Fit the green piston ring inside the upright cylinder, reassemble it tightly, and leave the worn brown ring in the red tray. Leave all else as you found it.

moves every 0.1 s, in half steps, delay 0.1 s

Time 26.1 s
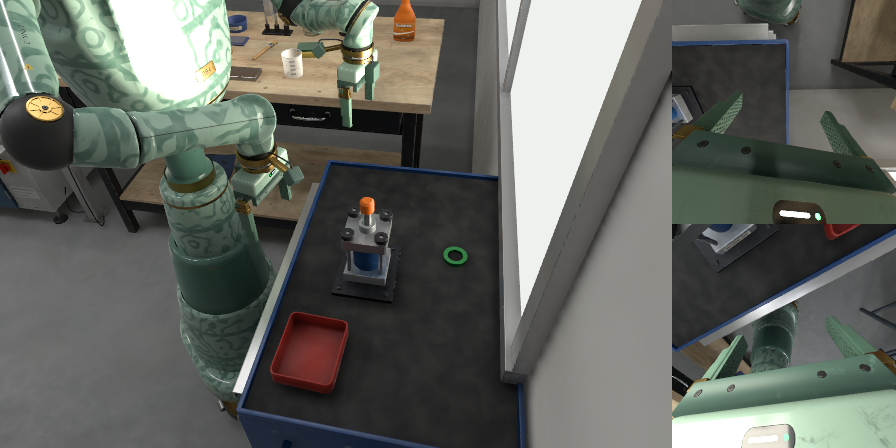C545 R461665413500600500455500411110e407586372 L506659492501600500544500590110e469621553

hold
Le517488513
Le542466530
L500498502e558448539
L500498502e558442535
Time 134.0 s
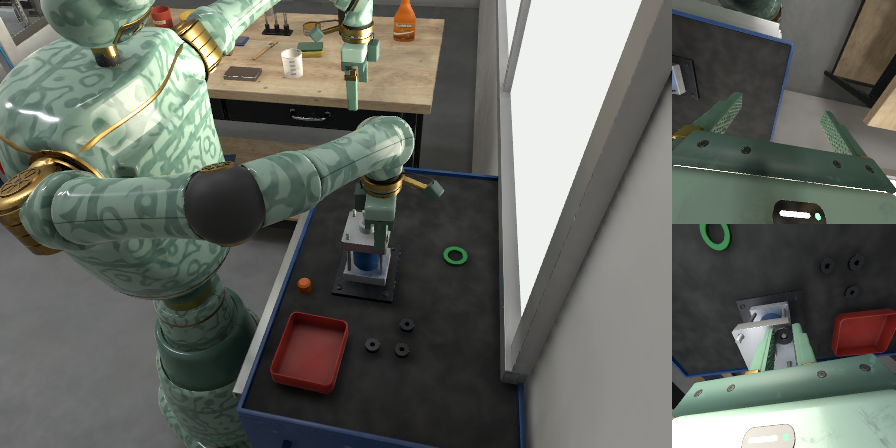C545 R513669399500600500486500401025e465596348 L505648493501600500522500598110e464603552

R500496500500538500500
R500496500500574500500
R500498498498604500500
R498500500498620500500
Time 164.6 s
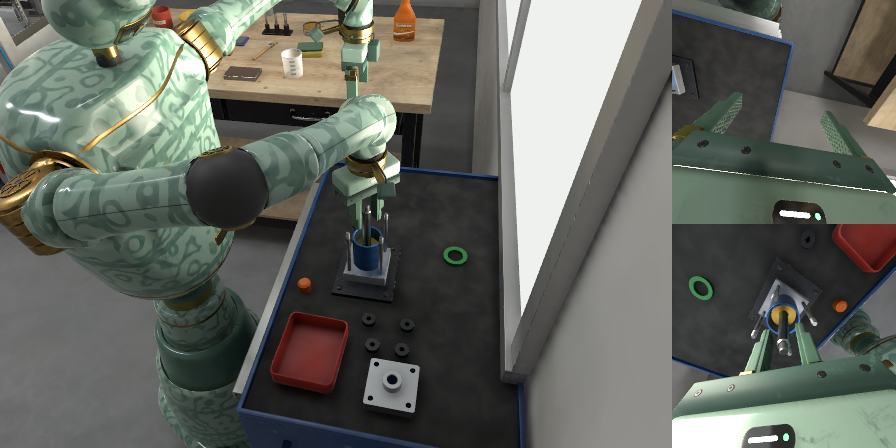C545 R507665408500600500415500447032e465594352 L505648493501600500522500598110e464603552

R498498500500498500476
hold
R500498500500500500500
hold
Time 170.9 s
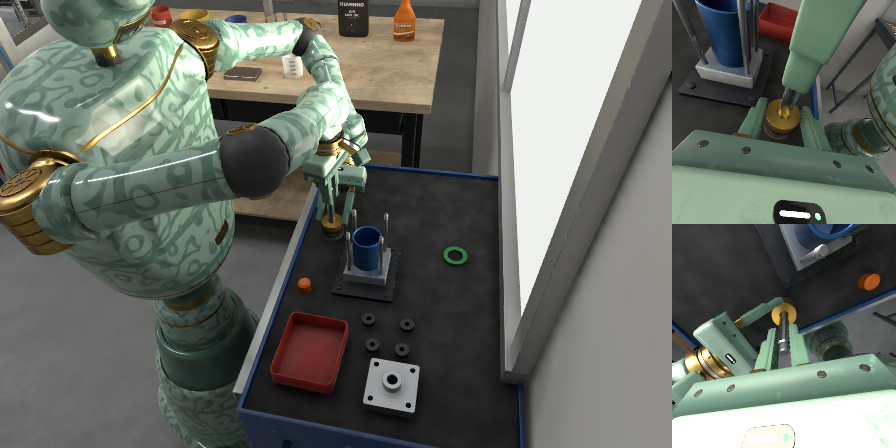C545 R490675436501600500437500422015e469599370 L488691435480547414403500522046e473636543

R498502500500628500500
R498502500500628500500
R500502500500628500500
R500502500500626500500
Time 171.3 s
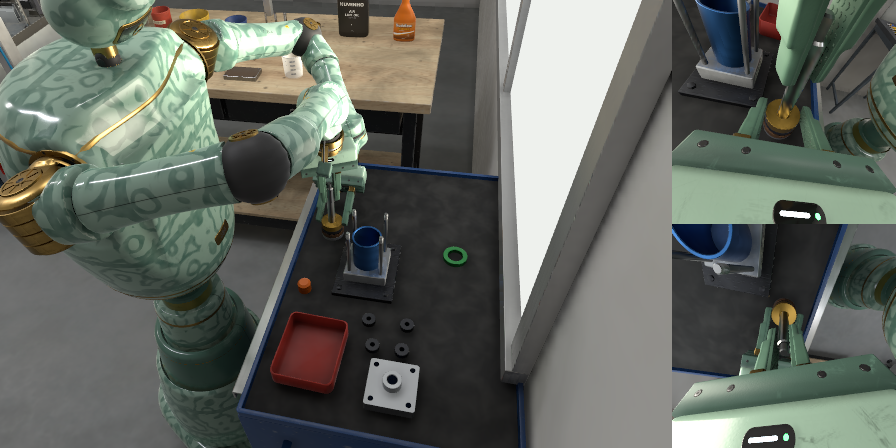C545 R489675436500600500400500501015e470601370 L488691435480547414403500522046e473636543

R500502500500626500500
R498502500500626500500
R498502500500628500500
R498502500500628500500e504524496
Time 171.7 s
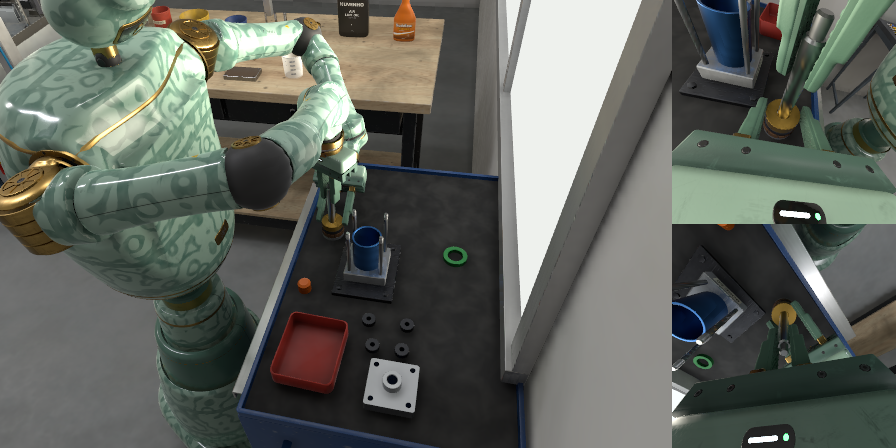C545 R489675436500600500438500579015e470603369 L489691435480547414403500522046e473636543

R500500500500628500500 L500500498
R500500500500626500500
R500500500500626500500
R498500500500628500500
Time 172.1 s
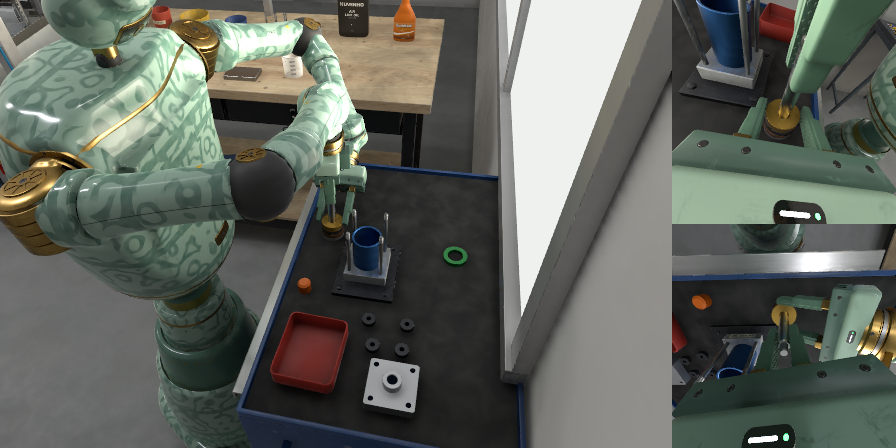C545 R489675436500600500523500597015e471608368 L489691434480547414403500522046e473636543

R500500500500628500500
R500500500500624500500
R500500500500624500500 L500500500
R500500500500616500500
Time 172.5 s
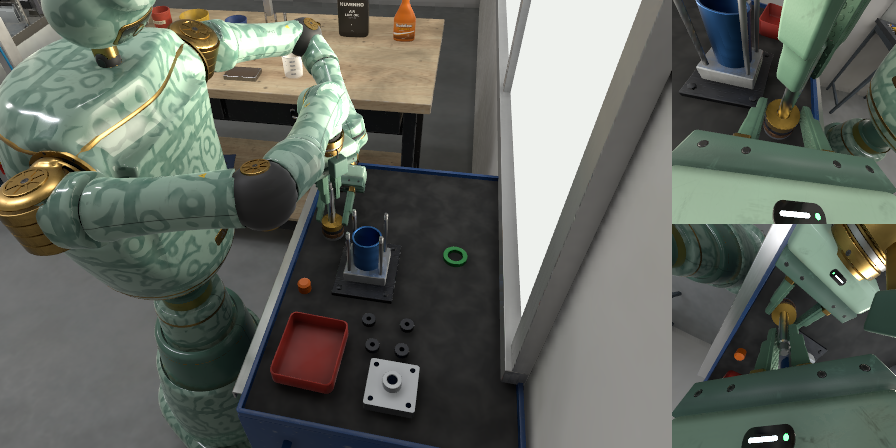C545 R489675436500600500591500542015e471612367 L489691434480547414403500522046e473636543

R498500500500576500500
R498500500500530500500
hold
hold
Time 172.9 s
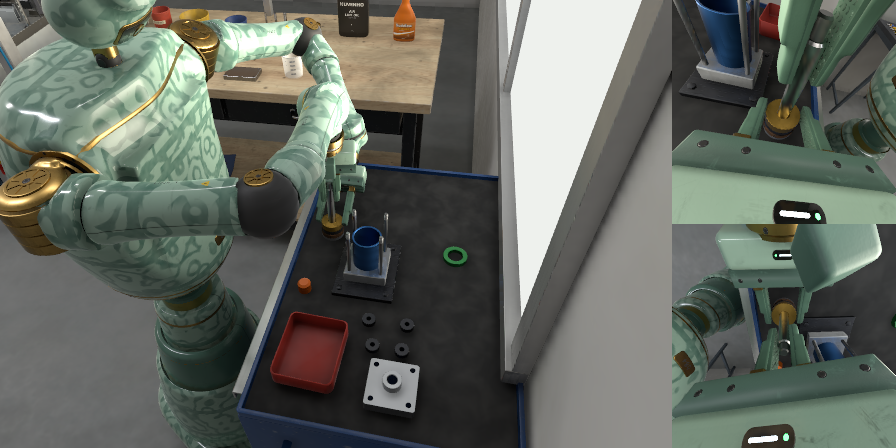C545 R489675436500600500600500498015e471614367 L489691434480547414403500522046e473636543

R500496500
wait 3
R498498500500484500510
R498502500500464500509
R498504500500428500500
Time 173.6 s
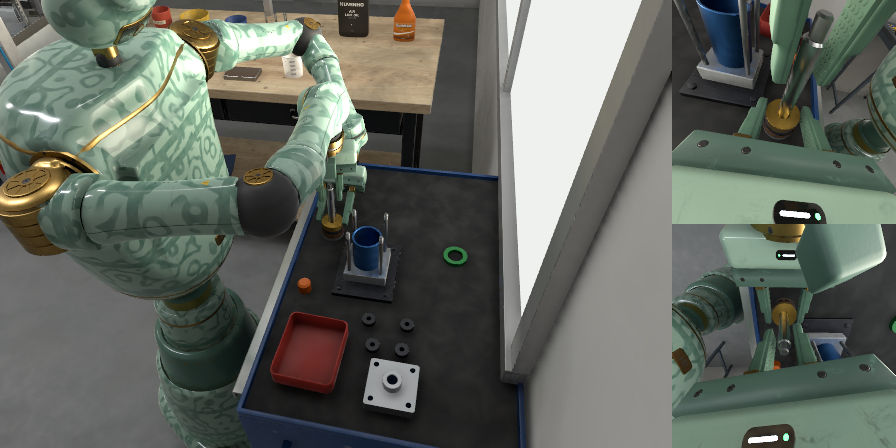C545 R489675436500600500600500510025e471613367 L489691434480547414403500522046e473636543

R500504500500396500500
R500500500500378500500
R500498500500374500500
R498498500500376500500
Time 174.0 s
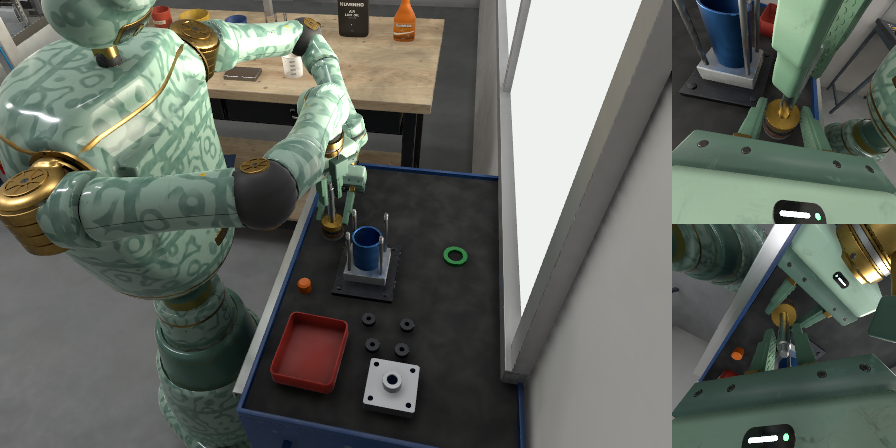C545 R489676436500600500562500579024e471609368 L489691434480547414403500522046e473636543

R498500500500376500500
R500500500500374500500
R500498500500374500500
R500498500500374500500
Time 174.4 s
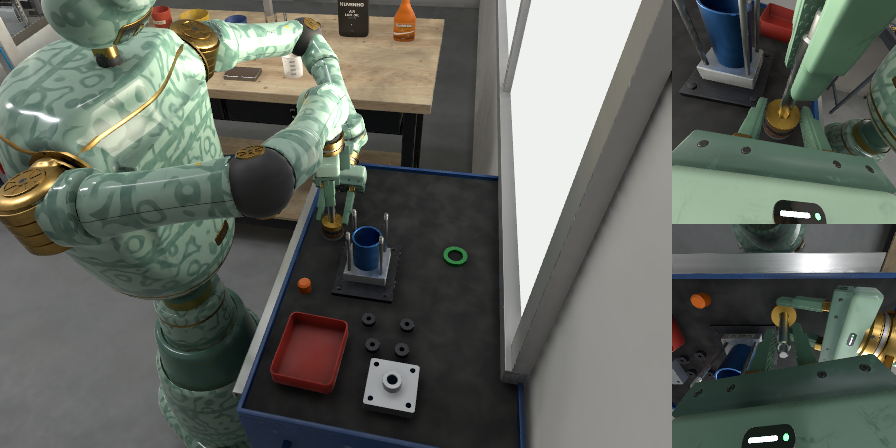C545 R489676436500600500477500597024e470605369 L489691434480547414403500522046e473636543

R498500500500376502500
R500500500500374502500
R500498500502374500500
R500498500502376500500
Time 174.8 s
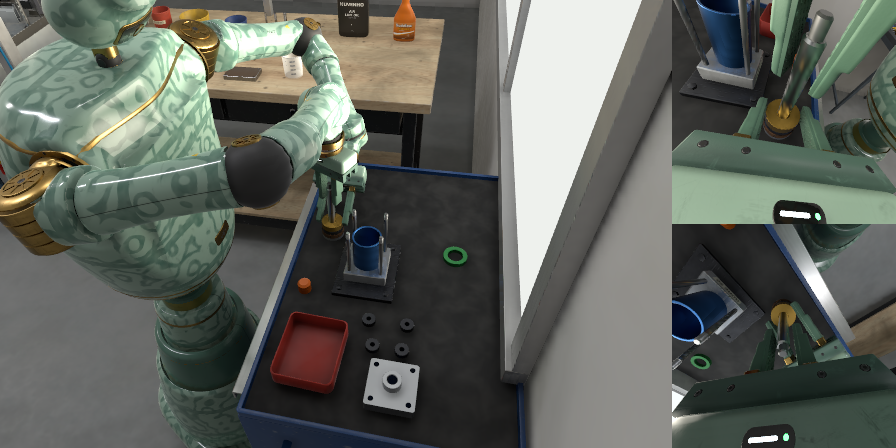C545 R489676437500600500409500542024e470602370 L489691434480547414403500522046e473636543

R500498498500376500500
R498500500500374500500
R498500500500374500500
R500498500500376500500
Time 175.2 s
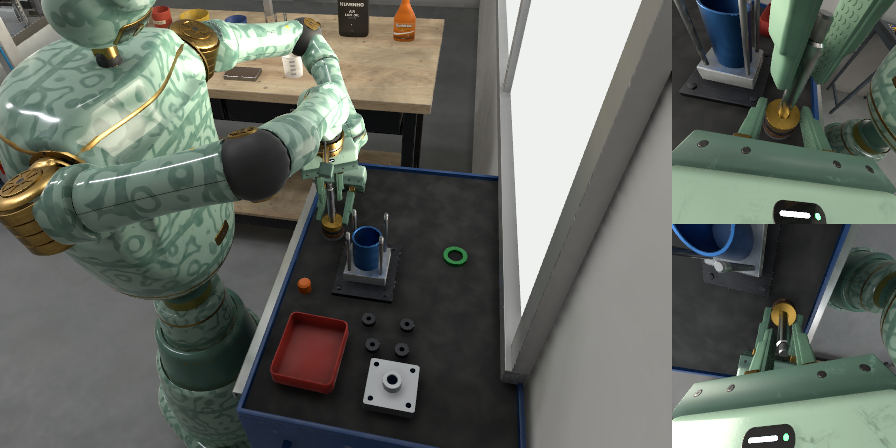C545 R489676437500600500411500455024e469599370 L489691434480547414403500522046e473636543

R500498500500376500500
R500500500500376500500
R498500500500374502500
R498498500500374502500
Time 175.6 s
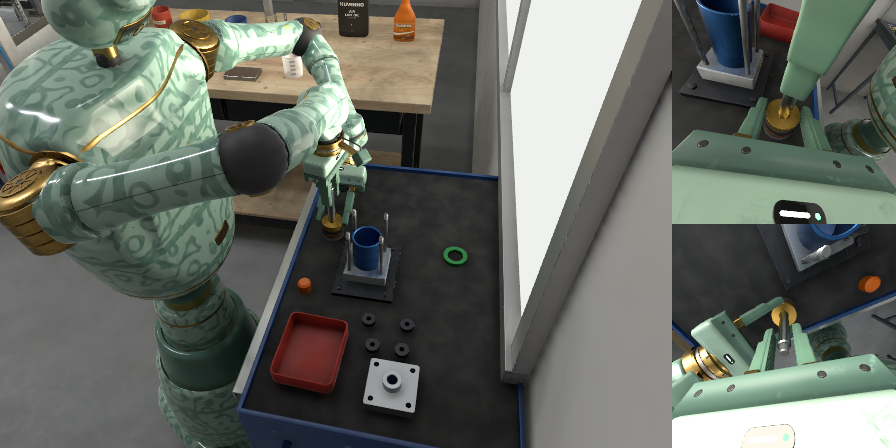C545 R489676436500600500479500402024e469597371 L489691434480547414403500522046e473636543

R500498500500386500483
R500500500500440500500
R500500500500506500500
R498500500500566500500
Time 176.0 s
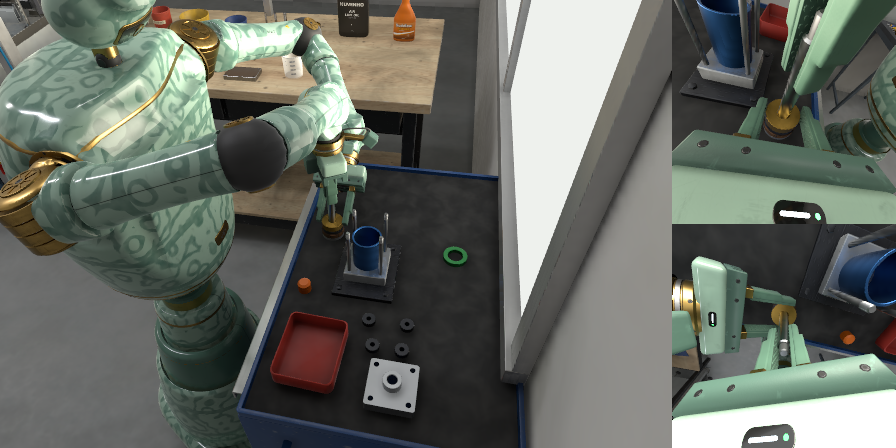C545 R489675436500600500523500403015e469597371 L488691434480547414403500522046e473636543

R500500500500606500500e502510494 L500500498
R500500500500622500500
R500500500500624500500
R500500500500626500500
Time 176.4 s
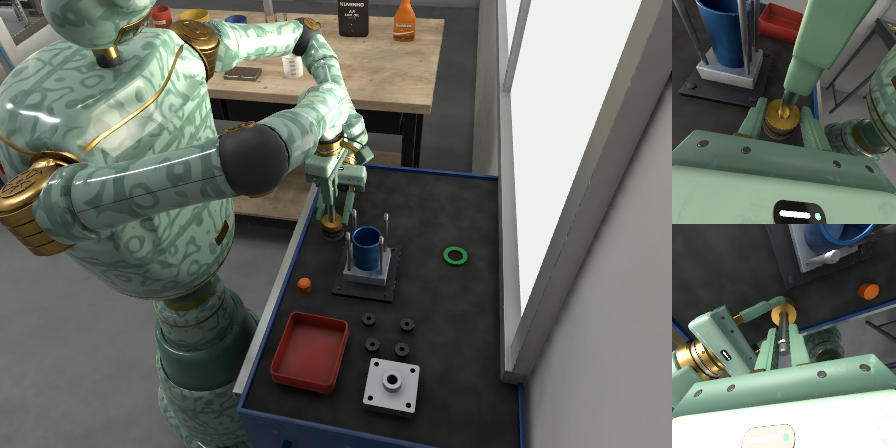C545 R489675436500600500446500416015e469598371 L489691434480547414403500522046e473636543

R500500500500626500500
R500500500500626500500 L500500498
R500500498500626500500
R500500500500626500500e504516494
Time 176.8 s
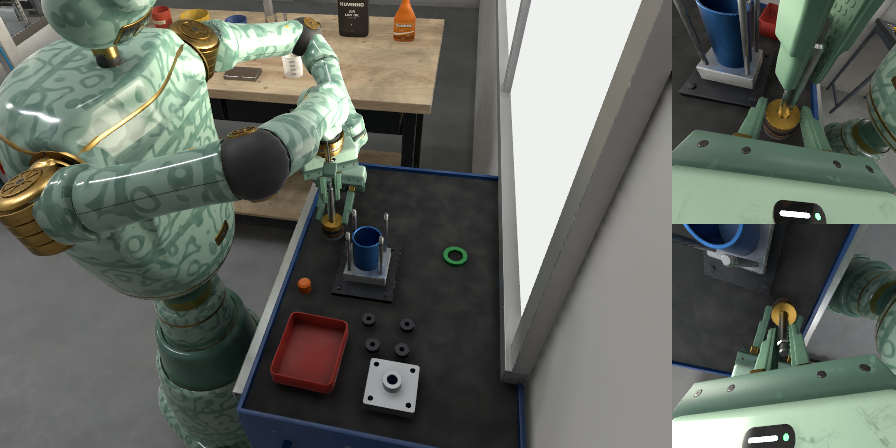C545 R489675436500600500400500490015e469600370 L488691434480547414403500522046e473636543

R498500500500626500500
R498500500500626500500
R498500500500626500500
R500500500500626500500
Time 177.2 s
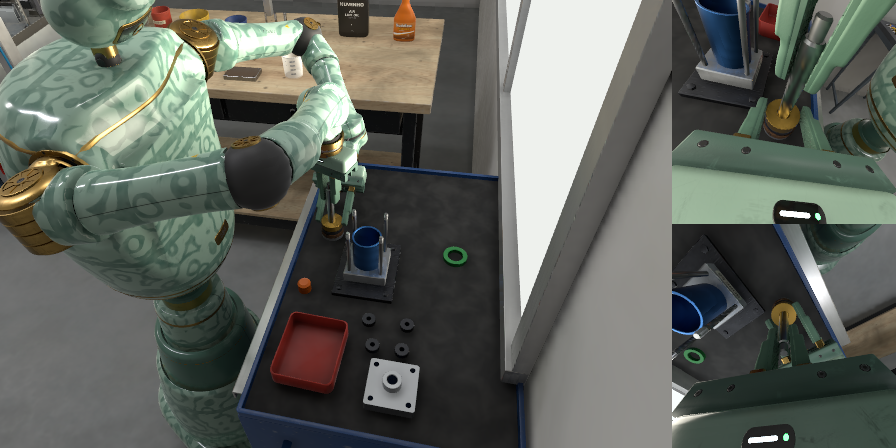C545 R489676436501600500431500572015e470603369 L488691434480547414403500523046e473636542

R500500500500624500500
R500500500500624500500
R500500502500626500500
R500500502500626500500 L500500498
